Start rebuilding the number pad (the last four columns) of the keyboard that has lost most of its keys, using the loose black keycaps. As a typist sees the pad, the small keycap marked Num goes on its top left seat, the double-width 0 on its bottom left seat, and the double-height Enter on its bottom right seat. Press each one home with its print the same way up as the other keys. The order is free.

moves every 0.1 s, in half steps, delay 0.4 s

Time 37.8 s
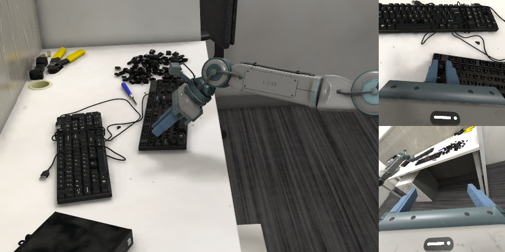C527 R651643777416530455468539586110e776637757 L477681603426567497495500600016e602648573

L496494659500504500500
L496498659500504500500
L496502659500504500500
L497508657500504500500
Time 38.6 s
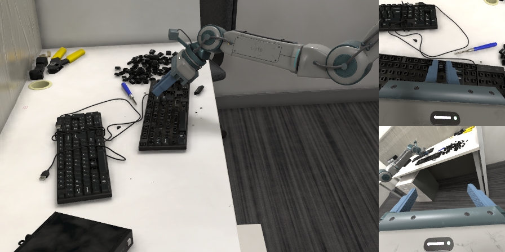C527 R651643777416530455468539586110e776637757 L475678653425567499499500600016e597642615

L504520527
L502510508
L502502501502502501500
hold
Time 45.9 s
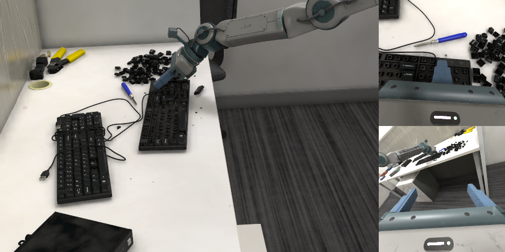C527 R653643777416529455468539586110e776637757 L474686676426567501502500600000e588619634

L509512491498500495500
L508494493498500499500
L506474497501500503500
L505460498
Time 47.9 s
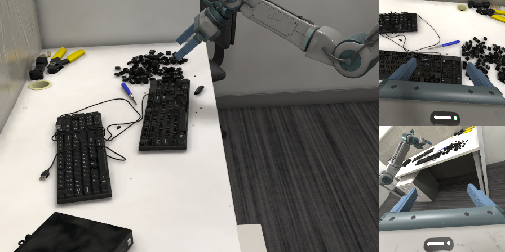C527 R651643777416530455468539586110e776637757 L492657671425566502502500600110e606647622

hold
L498500499
hold
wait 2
L499498497
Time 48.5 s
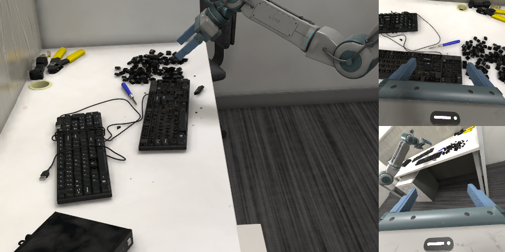C527 R651643777416530455468539586110e776637757 L492657671425566502502500600110e606647622

hold
hold
hold
hold
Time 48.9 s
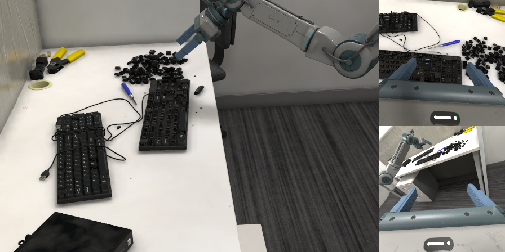C527 R651643777416530455468539586110e776637757 L492657671425566502502500600110e606647622

hold
hold
hold
hold
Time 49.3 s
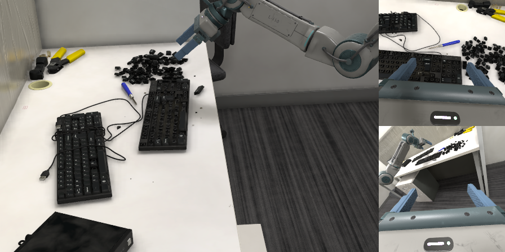C527 R651643777416530455468539586110e776637757 L492657671425566502502500600110e606647622

done
